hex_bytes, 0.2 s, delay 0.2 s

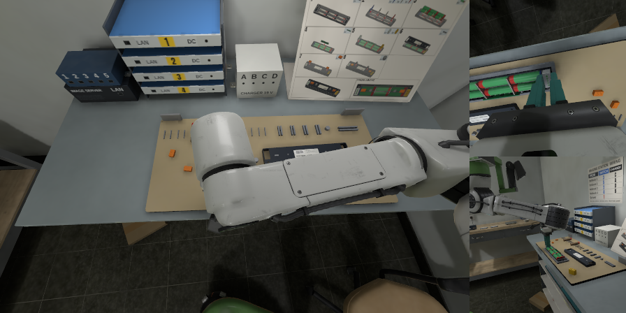R -16 427 108, 1 100 0, -100 1 -4, 14. Base. Head 18 65. Camera 472, 0 91 42, 100 0 0

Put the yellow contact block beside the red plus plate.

7FE7F37E980080080EBA9800800800800800
